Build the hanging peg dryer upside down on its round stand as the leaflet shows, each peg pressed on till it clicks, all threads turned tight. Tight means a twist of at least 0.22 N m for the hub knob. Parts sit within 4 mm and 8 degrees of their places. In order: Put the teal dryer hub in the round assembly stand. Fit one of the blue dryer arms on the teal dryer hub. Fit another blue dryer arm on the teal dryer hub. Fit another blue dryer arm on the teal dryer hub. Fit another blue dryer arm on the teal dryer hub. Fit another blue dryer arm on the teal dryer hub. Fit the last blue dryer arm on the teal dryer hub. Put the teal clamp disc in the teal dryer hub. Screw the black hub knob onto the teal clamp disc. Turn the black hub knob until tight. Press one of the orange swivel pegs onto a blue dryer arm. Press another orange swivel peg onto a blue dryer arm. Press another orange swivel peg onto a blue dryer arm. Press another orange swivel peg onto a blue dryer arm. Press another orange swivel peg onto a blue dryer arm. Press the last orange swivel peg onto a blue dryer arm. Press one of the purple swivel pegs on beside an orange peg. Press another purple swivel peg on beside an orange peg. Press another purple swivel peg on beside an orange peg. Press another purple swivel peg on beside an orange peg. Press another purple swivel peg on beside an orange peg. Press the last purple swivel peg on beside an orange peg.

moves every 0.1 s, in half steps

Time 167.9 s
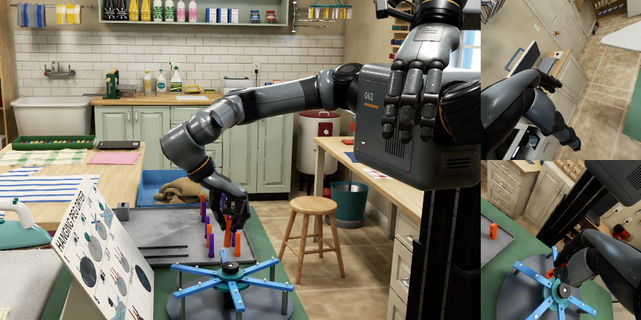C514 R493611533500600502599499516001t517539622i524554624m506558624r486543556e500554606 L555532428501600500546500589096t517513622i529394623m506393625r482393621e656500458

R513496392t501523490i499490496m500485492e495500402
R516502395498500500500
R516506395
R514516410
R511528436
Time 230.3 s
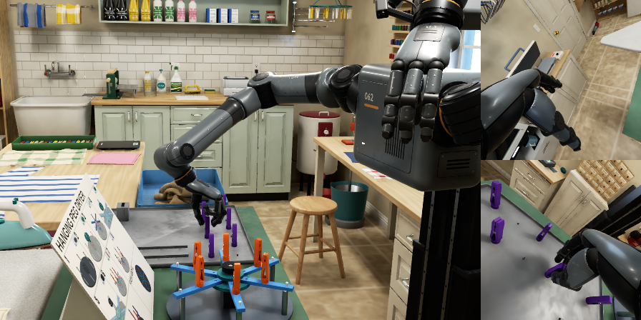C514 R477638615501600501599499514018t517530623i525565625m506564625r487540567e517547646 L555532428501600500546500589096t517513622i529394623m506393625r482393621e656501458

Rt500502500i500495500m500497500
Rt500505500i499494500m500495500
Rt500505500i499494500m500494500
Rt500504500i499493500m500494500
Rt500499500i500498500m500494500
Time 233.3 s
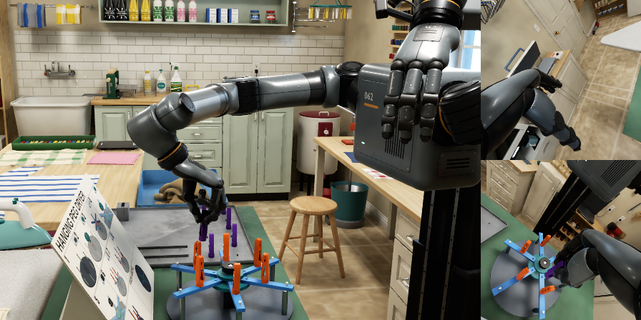C514 R480600514500600502599499516002t516538623i524558625m506553623r486543556e499544584 L555532428501600500546500589096t517513622i529394623m506393625r482393621e656501458

R521510398
R537518405e533504406
R551528414498498500500e535504424
R564542431
R568552449
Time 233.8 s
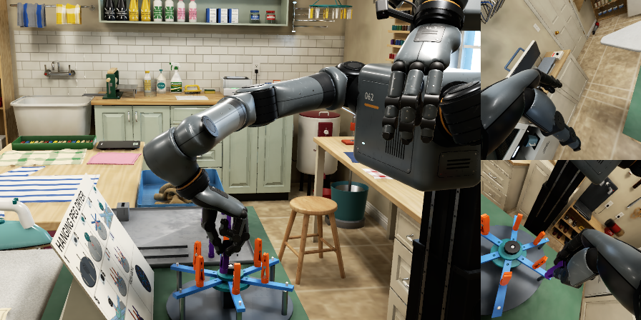C514 R493608491500600502598500518002t516538623i524558625m506553623r486543556e507546560 L555532428501600500546500589096t517513622i529394623m506393625r482393621e656501458

R553554471
R530552489
R512534497
Rt506518493i499483493m500497499
Rt505517494i499484494m500498499
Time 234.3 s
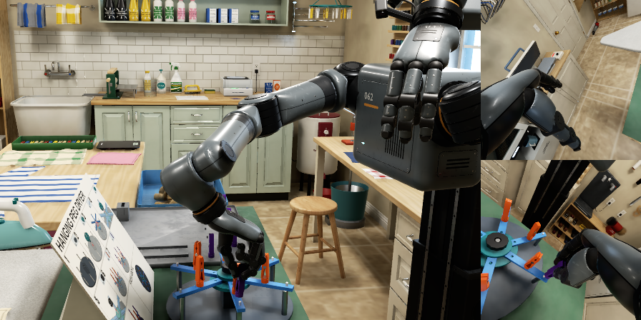C514 R499616488500600501598500518002t517537623i524558625m506553623r486543556e510552558 L555532428501600500546500589096t517513622i529394623m506393625r482393621e656501458

hold
R500500500500502500500
R500504500502512500500
R498506499505524497500
R498508499507530494500
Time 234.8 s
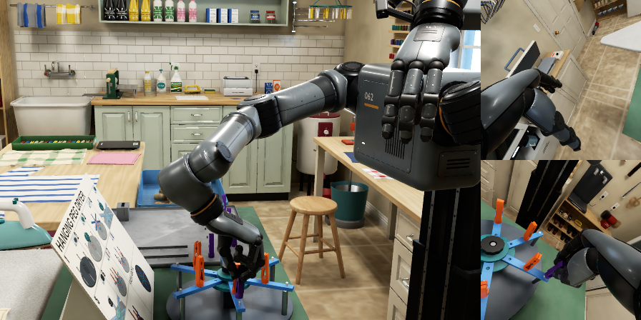C514 R499617488501600504600498505002t516537623i524558625m506553623r486543556e510552559 L555532428501600500546500589096t517513622i529394623m506393625r482393621e656501458

R498508499507528494500
R498508500503516495500
R500506500
R502506500
R502506500
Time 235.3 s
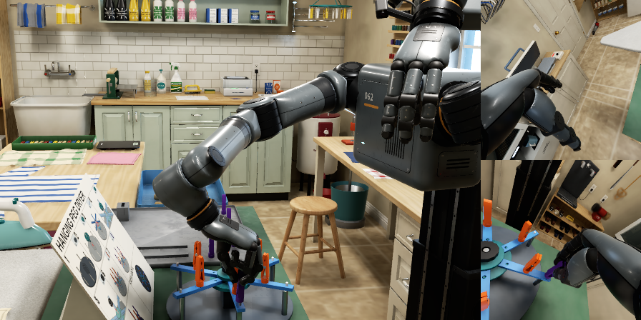C514 R499619488505600505600496495002t516537623i524558625m506553623r486543556e510554560 L555532428501600500546500589096t517513622i529394623m506393625r482393621e656501458

hold
R500502500
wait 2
R500508500e501496498
R500516500t505517493i499483493m500499499
R498520500t506520492i499482492m500498499
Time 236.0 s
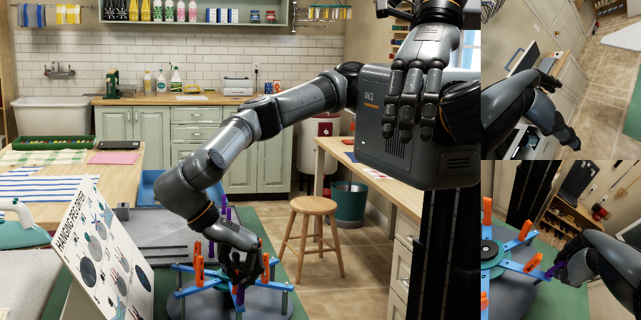C514 R499620488505600505600496495002t517537623i524558625m506554623r486543556e510554559 L555532429501600500546500589096t517513622i529394623m506393625r482393621e656501458

R498522500t506522491i498480492m500496499
Rt506525489i498479491m500495498
hold
Rm500496498
hold
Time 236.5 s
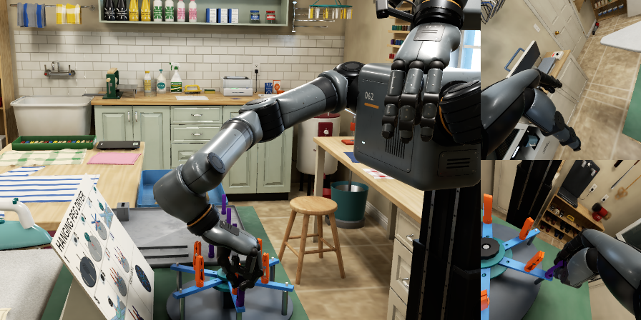C514 R499622488505600505600496495001t517538622i524558625m506553623r486543556e511554558 L555532429501600500546500589096t517513622i529394623m506393625r482393621e656501458

Rt505518493i499484494m500497499
R500506500t502506498i500494498m500499500
R500502500t500499500i500501500m500501500
R498500500t500499500i500501500m500501500
R500496500t500499500i500502500m500502500
R502480500t500498500i500502500m500503500
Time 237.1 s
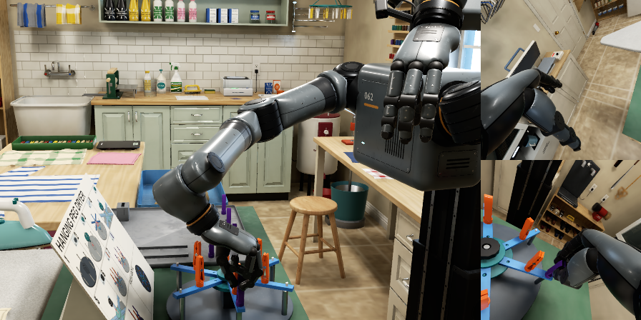C514 R499622488505600505600496495006t516535623i525561626m506554623r486543556e510554559 L555532428501600500546500589096t517513622i529394623m506393625r482393621e656501458

R500462502t500494500i501506499m500508500r500499502
R498450509500502502500t500489500i501509499m500513500r500499505
R497446521500506500500t500492500i501507499m500511501r500497506
R488460560500512500500t500495501i500503500r500498506e458482590
R481478603500520500500r500499505e452488635
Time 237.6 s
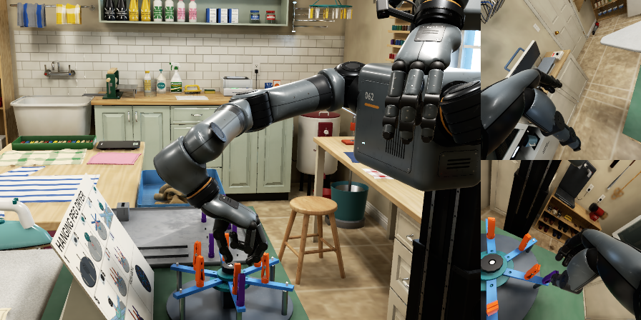C514 R498610494504600505600497491027t516526623i526569625m506568624r487540562e503550571 L555532428501600500546499589096t517513622i529394623m506393625r482393621e657501458

R481490626500526500500r500500504
R480498632500528500500
R480504632500530500500e503496651
R481506628500532500500e518490644
R481508628500532500500e530484635
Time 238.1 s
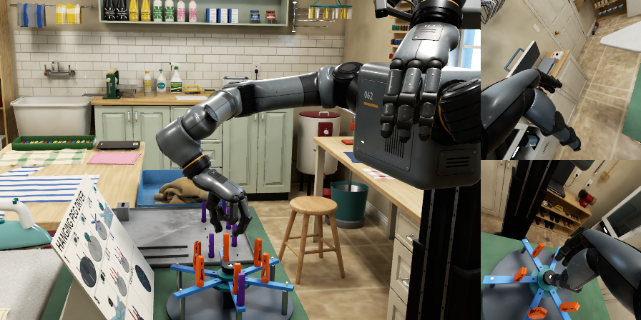C514 R492609529503600503593498464027t516525624i526569625m506568624r487540566e500548613 L555532429501600500546500589096t517513622i529394623m506393625r482393621e656500458

R479512628500534500500e543480628
R479512628500534500500e553474617
R479512628502534500500e557470602
R481512626502534500500e563464592
R481514626500536502500
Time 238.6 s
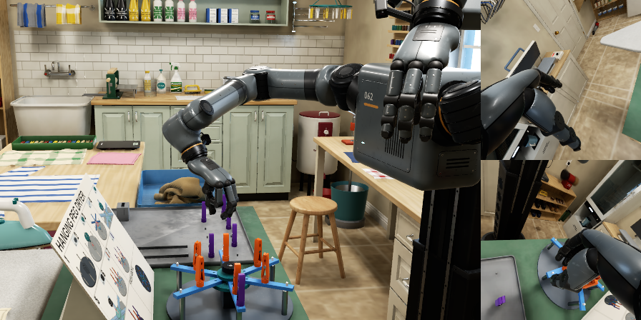C514 R487612564503600501577498436027t516525624i526569625m506568624r487540566e514541644 L555532429501600500546500589096t517513622i529394623m506393625r482393621e656501458

R481516626500536502500
R480516624502534500500
R479518626502534500500
R478520624500534502500
R479520626500534502500
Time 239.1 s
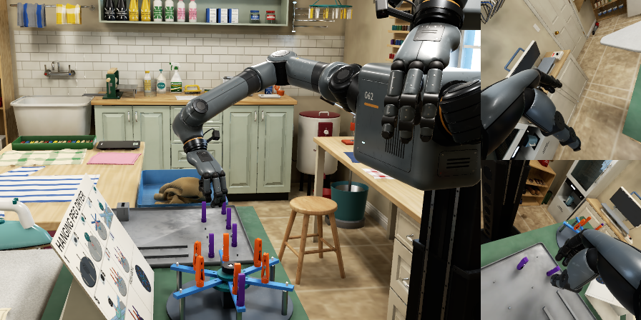C514 R481617599502600501551499414027t516525624i526569625m506568624r487540566e532531658 L555532429501600500546500589096t517513622i529394623m506393625r482393621e657501458

R480520624502532501500
R480524624502530501500
R480526622500530500500
R479530620500528500500
R481534611502524501500
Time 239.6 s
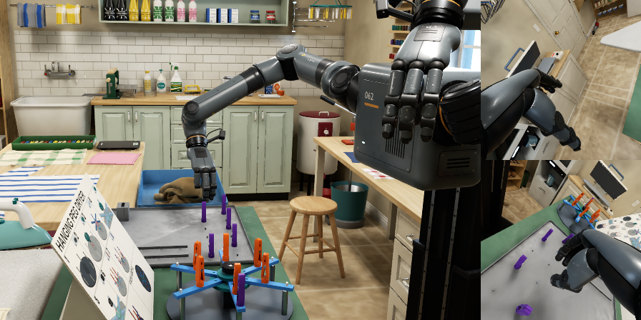C514 R475624633502600501524500403027t516525624i526569625m506568624r487540566e538528662 L555532428501600500546500589096t517513622i529394623m506393625r482393621e657501458

R486536588502518501500e491516498
R490534560500512500500e488518495
R494518528500506502500
R499508506
hold
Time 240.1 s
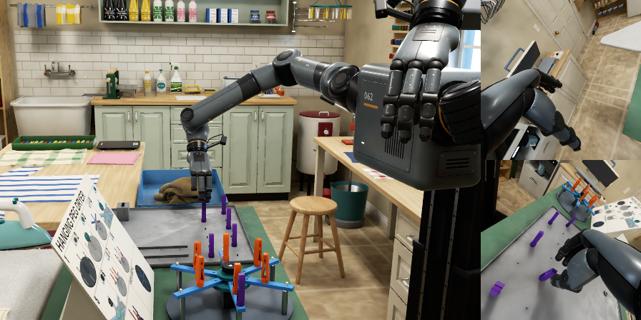C514 R473630647501600501514501401027t516525624i526569625m506568624r487540566e536532661 L555532429501600500546500589096t517513622i529394623m506393625r482393621e656501458

hold
R500506502t501504500i500496500m500498501
R501518504500502500500t501504499i500498499m500499500
R500536502t501513497i499494498m500495498r500501499
R500544500t500502500i500498500m500498500r500500501
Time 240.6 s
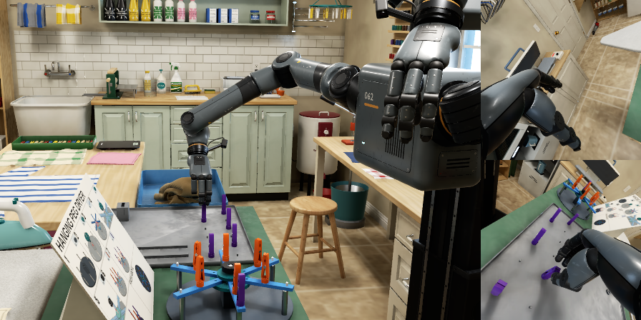C514 R473634647501600501513501401019t517530623i525565624m506566624r487540566e535534661 L555532429501600500546500589096t517513622i529394623m506393625r482393621e656501458

R500530498t501508498i500495500m500495499r500500499
Rt501513496i499493499m500493498r500500497
R500500500t500496501i500501500m500501500r500500501
Rt499492502r500500502
Rt500490503i500503501m500504502
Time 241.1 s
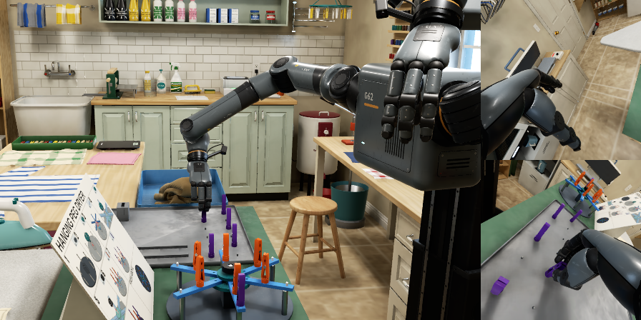C514 R473638647501600501513501401015t517532623i525563624m506564624r487540566e534537661 L555532428501600500546500589096t517513622i529394623m506393625r482393621e656501458

Rt500495501
R500500500t500499500
Rt500506500i500496500m500497500
Rt500507500i499493500m500494500
hold
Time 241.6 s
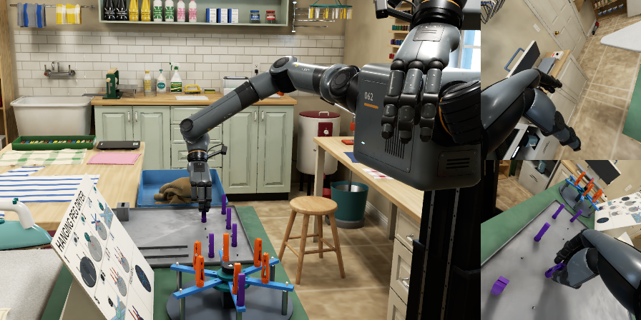C514 R473638647501600501513501401012t517533624i525561625m506561625r487540567e534537661 L555532428501600500546500589096t517513622i529394623m506393625r482393621e656501458

Rt500506499i499493499m500494499
Rt500501499i500498499m500494499
hold
Rt501512497i499493498m500497498r500500499
Rt503522492i499488496m500494496r500500497
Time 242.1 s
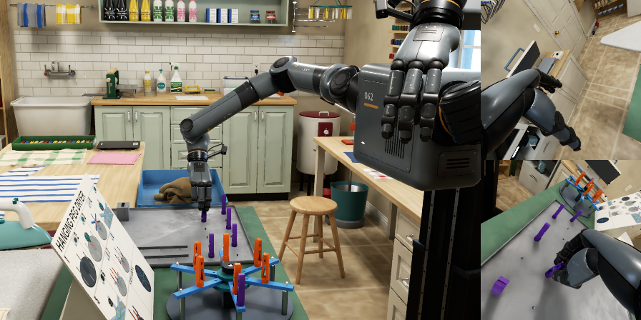C514 R473638647501600501513501401006t516535623i525559625m506556624r487540566e534537661 L555532429501600500546500589096t517513622i529394623m506393625r482393621e656501458

R502496500t503522492i499488496
R503474493500498500500i499486495r500500497
R506450484500494500500i499485494r500500497
R518444455500488500500t504519493i499484494r500500497
R531448423500484500500m500495498r500500497
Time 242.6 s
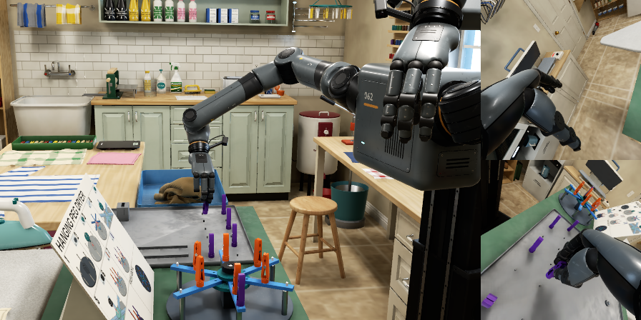C514 R476629640500600501519501402003t515537623i525559625m506554623r487540561e537530662 L555532429501600500546500589096t517513622i529394623m506393625r482393621e656501458

R535456407502482500500t505520492r500500497
R538464402500480498500t505521492i499484494
R540472400500478498500t505522491i499483493m500495498r500501498
R542476402500476500500t505523491i499482493r500501498
R542478402500476500500
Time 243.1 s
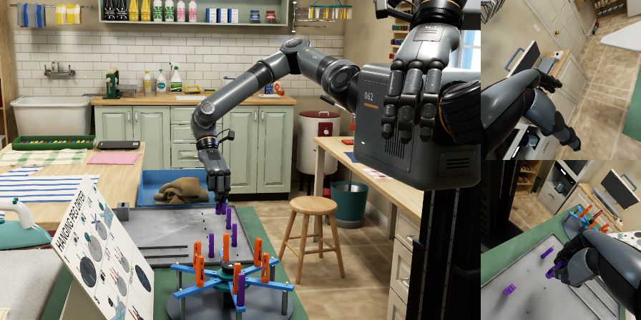C514 R487620613500600502539502408003t516538623i525559625m506554623r487541558e541523662 L555532428501600500546500589096t517513622i529394623m506393625r482393621e656501458

R544480401500476498500t505523490i498481492m500495497r500501499
R546482401498476499500t506524490m500494497
R546482401498476500500r500501499
R547484403500474500500t506525489i498480491r500501499e468516487
R547486403500474500500
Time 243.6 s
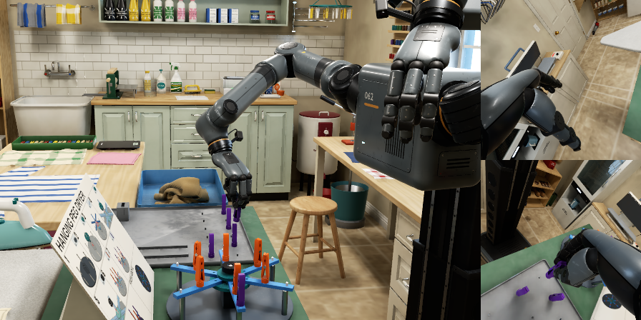C514 R499615586500600502560502420002t516538623i525560625m506553623r486543556e536526660 L555532429501600500546500589096t517513622i529394623m506393625r482393621e656501458

R547488403498474500500
R549490402498474500500
R549488404500476500500
R549490402500476498500
R546492401498474499500
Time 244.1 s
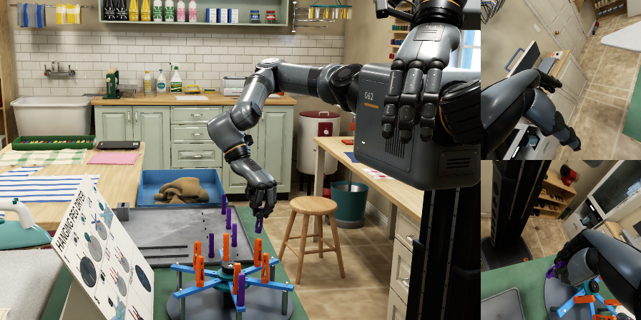C514 R513612559500600502577501437002t516538623i525560625m506553623r486543556e522537652 L555532429501600500546500589096t517513622i529394623m506393625r482393621e656501458

R544494401498476500500e437548433
R544494401498478500500e438542420
R541494398498478500500e439538408
R537498397500478500500i498479491m500496498
R528500395500478500500
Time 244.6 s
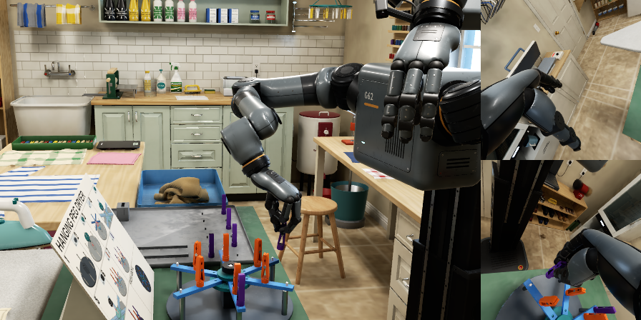C514 R524611531500600502589501455002t516538623i525559625m506554623r486543556e505549628 L555532429501600500546500589096t517513622i529394623m506393625r482393621e656501458

R519504391498480500500
R508510397498484500500
R500520422498486499500
R492528450498490500500
R493520477
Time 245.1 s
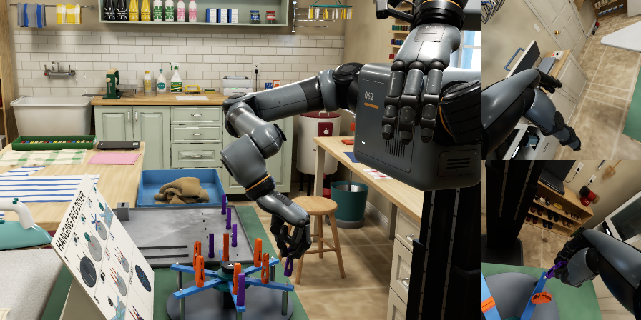C514 R525616509499600502595501468002t516538623i525559625m506554623r486543556e500557602 L555532428501600500546500589096t517513622i529394623m506393625r482393621e657500458

hold
hold
Rt507525489m500496499
R500500500498502499500
R498502500499514496500e500498510
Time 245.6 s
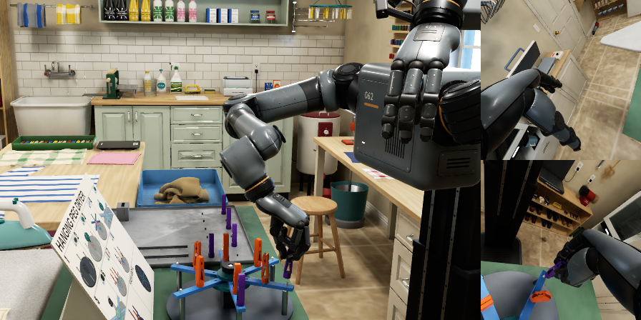C514 R525617509500600500594500466002t516538623i525560625m506553623r486543556e500557601 L555532428501600500546500589096t517513622i529394623m506393625r482393621e656500458

R496504501503524493500
R495506503502530491500
R497506505500532492500
R497506505500530492500
R497506503502528491500
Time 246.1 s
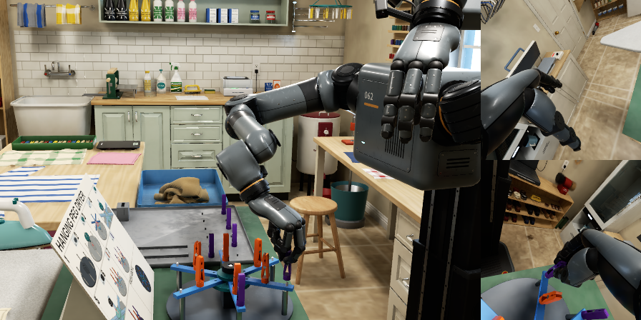C514 R524618510508600501580494441002t516538623i525560625m506553623r486543556e501559608 L555532429501600500546500589096t517513622i529394623m506393625r482393621e656500458

R498506500501518496500
R500506500
R500506500
R500506500
hold
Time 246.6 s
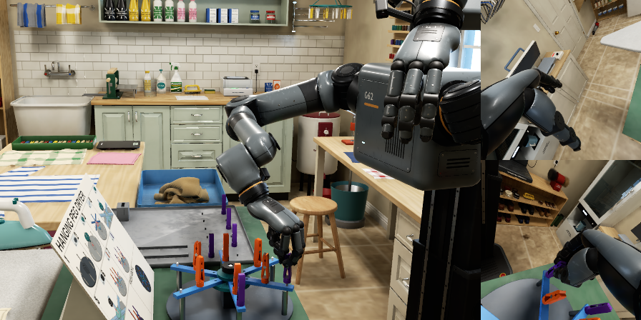C514 R524620510509600501577494437002t516538623i525560625m506553623r486543556e502560610 L555532428501600500546500589096t517513622i529394623m506393625r482393621e656500458

R500502502
Rt507525489i498478491m500498499
hold
hold
hold
R498502500
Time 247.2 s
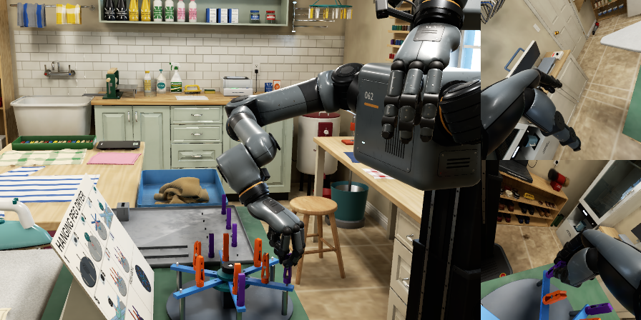C514 R524620510509600501577494437002t517538623i525560626m506553623r486543556e502560610 L555532428501600500546500589096t517513622i529394623m506393625r482393621e657500458

hold
R500502502
hold
hold
Ri498477490
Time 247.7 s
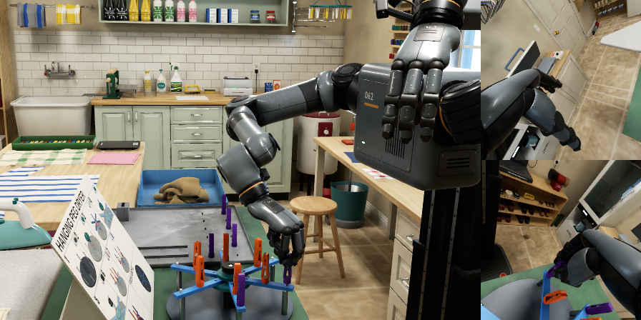C514 R524620510509600501577493437002t517538623i525560626m506553623r486543556e502560610 L555532428501600500546500589096t517513622i529394623m506393625r482393621e657500458

R498506500
R498514500
R500518500
R500522500
R498522500
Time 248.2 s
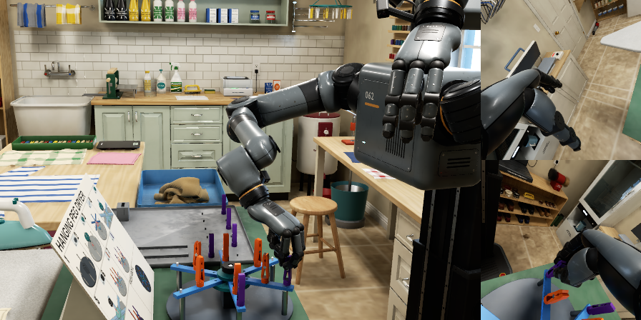C514 R524622510509600501577494437002t517538623i525560626m506553623r486543556e502561610 L555532429500600500546500589096t517513622i529394623m506393625r482393621e657500458

hold
R500510500
R500504502m500499500
R498502500
R497502497e496494493
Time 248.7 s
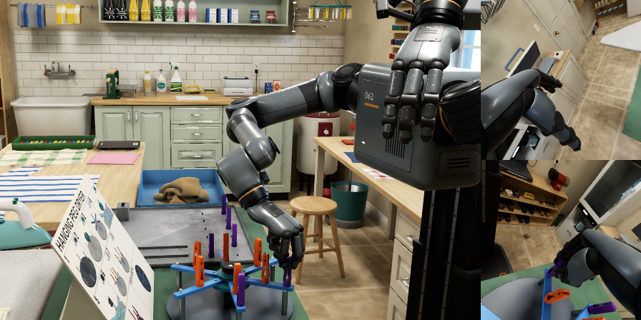C514 R524622510509600501577493437002t517538623i525560626m506553623r486543556e502561610 L555532428501600500546500589096t517513622i529394623m506393625r482393621e657501458

R499502494
R499502496500500500500i498476489
hold
hold
Rt503513496i499487496m500499500
Rt500501500i500500501m500501500
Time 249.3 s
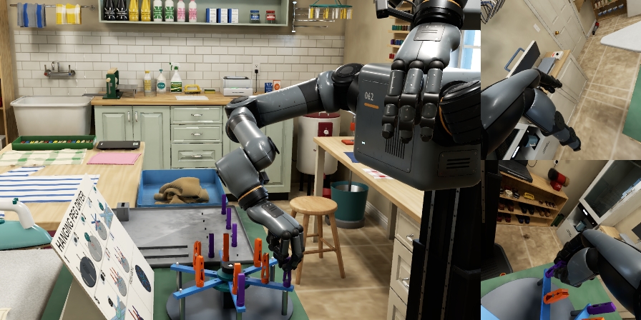C514 R524622509509600501577493437003t517538623i525560626m506553624r486543556e502560609 L555532429501600500546500589096t517513622i529394623m506393625r482393621e656501458

R500500498t500499500i500501500
R500496498t500499500i500501500m500502500
R500480498t500498500i500501499m500503500
R500462500t500498499i500502499m500503500
R499450506500498500500t500491500i501507499m500510501r500499504
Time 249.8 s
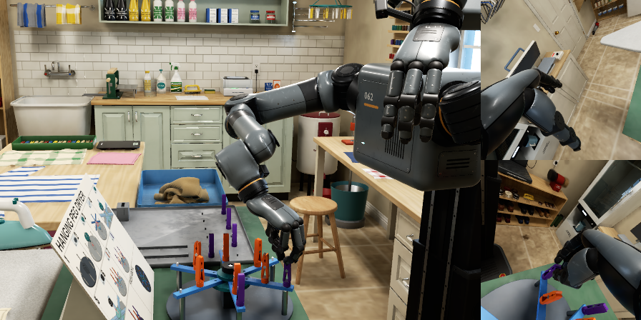C514 R524616509509600501577494437009t516535623i525563625m506557623r486543556e501558609 L555532428501600500546500589096t517513622i529394623m506393625r482393621e656501458

R496446519500496500500t500490500m500511501r500499505
R487460557500490502500m500509501r500500506
R478478596500484502500m500505500r500499506e515474572
R472494618500482500500i500500499e525472587
R470502624500480500500i500499500r500499504e531470585
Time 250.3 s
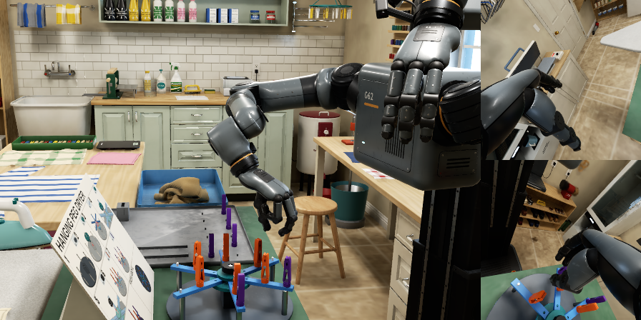C514 R518609531508600501584494447027t516525623i526569625m506568624r487541565e504551624 L555532428501600500546500589096t517513622i529394623m506393625r482393621e657500458

R470508626500478502500r500499502
R470510622502476501500
R469512620502474501500
R469516620500474502500
R470518622500474502500e541464550
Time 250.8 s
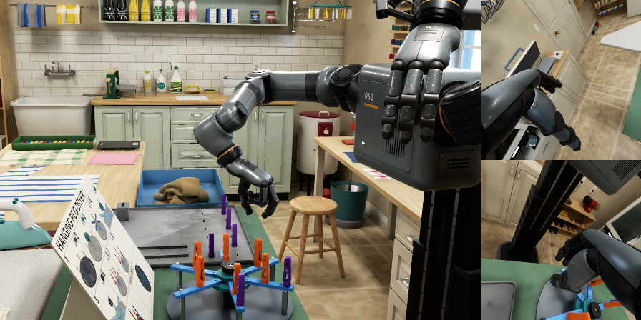C514 R510612564505600502594496467027t516525623i525568625m506569624r487540567e515544644 L555532428501600500546499589096t517513622i529394623m506393625r482393621e656501458

R470518624500474502500
R470520624500474502500
R471522620502474501500
R471524620502474501500
R470526622500474502500
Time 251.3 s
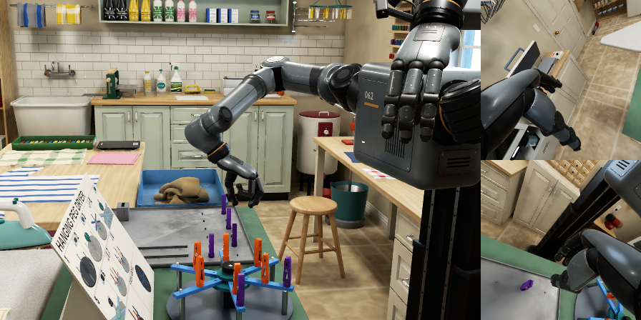C514 R501617598503600502600497491027t516525623i525568625m506569624r487540567e526536655 L555532428501600500546500589096t517513622i529394623m506393625r482393621e657500458

R469528620500476502500
R470530622500478502500
R471534618500480502500
R473538609500482502500
R481540583500486502500
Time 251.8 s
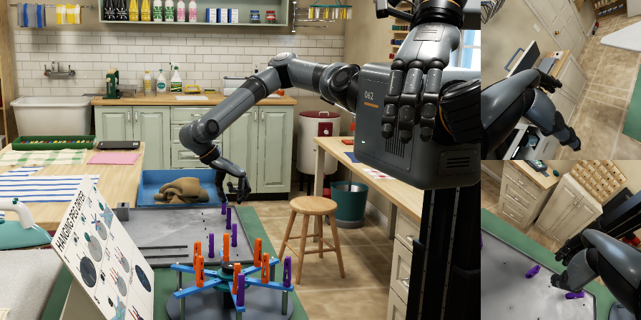C514 R493626628502600501600498509027t516525623i525568625m506569624r487540567e532534659 L555532429501600500546500589096t517513622i529394623m506393625r482393621e657500458

R486538555500490502500
R492524527500494502500
R498508509
hold
hold
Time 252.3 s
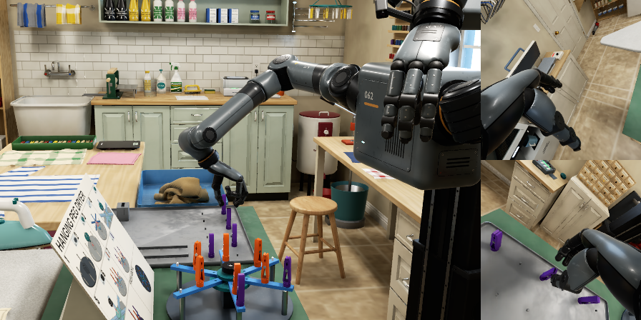C514 R492630634501600501599499513027t516525623i525568625m506569624r487540567e533535660 L555532428501600500546500589096t517513622i529394623m506393625r482393621e657500458

hold
hold
R500508500t500504500i500496499m500496500
R502518500t501506499i500495499m500497499e493504496
R502534500t500500501i500497500m500499501
R500542500t500501500i500499500m500499500
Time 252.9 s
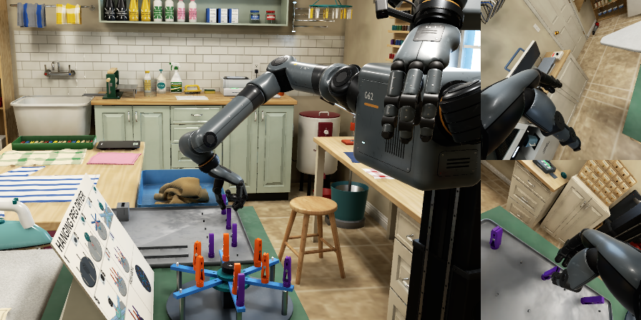C514 R492634634501600501599499513020t517529623i525564624m506566624r487540567e531537659 L555532428501600500546500589096t517513622i529394623m506393625r482393621e657501458

R500530500t501511497i500495498m500494498r500500498
R500512500t500502500i500499500m500499500r500501500
Rt501507498i500496499m500497499r500500499
Rt501505499m500497500r500500497
Rt500496502i500503501m500501501r500500501
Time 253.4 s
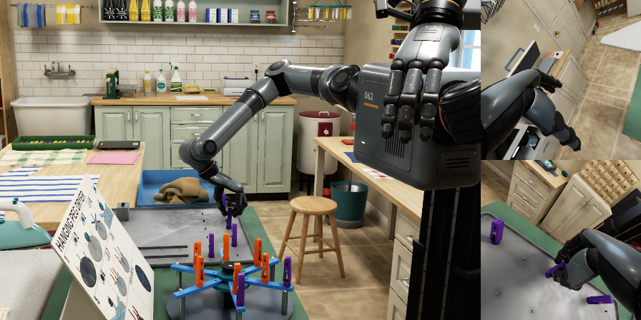C514 R492638634501600501599499513010t517535622i525561624m506562623r487540565e531539658 L555532429501600500546500589096t517513622i529394623m506393625r482393621e656501458

Rt499493502r500500502
R498498500t499492502i500504501m500503501
Rt500497500i500501500
hold
hold
hold
